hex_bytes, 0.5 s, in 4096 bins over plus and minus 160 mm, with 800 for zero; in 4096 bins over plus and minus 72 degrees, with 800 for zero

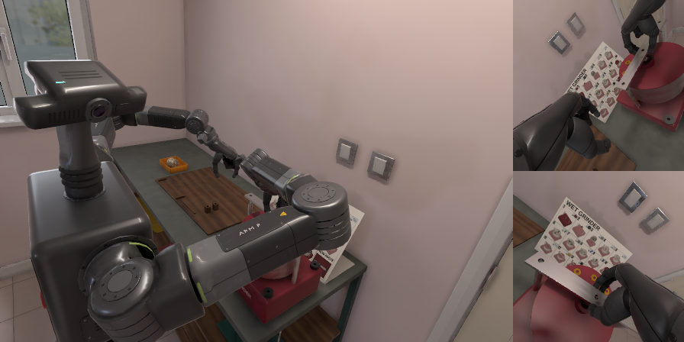R 100 512 781, -1 100 0, 79 1 61, 26, tips 15 27 124, 23 68 125, 6 68 125, -10 43 56, -22 42 51. L -74 479 961, 0 100 0, -99 0 -15, 29, tips 15 -16 124, 15 -77 125, 6 -44 74, -10 -40 66, -22 -39 60. Base. Camera 812, 4 43 90, 100 -8 0

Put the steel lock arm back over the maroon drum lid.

7FF80C8298088097FFE1F8008008008008008008008008008008008008008008008037FC800800800800B17800800800800800800800800800800800800800800800800800800
